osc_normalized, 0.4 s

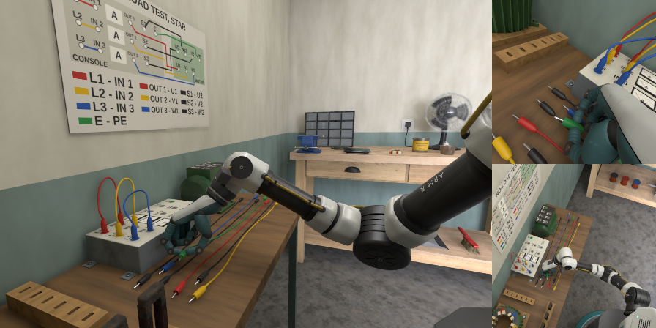R 540 -304 26, -3 33 -94, 98 17 3, 0, tips 18 40 104, 20 60 106, 6 44 70, -10 40 62, -21 39 56. Base. Camera 291 123 306, 25 -95 -17, -97 -25 -2

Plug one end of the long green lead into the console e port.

[0.153, -0.201, 0.203, -0.335, -0.192, 0.203, 1.00, 0.000, 0.000, 0.000, 0.000, 0.000, 0.000, 0.000, 0.000, -0.017, 0.000, 0.000, -0.016, -0.003, -0.001, -0.010, 0.000, 0.000, 0.000]
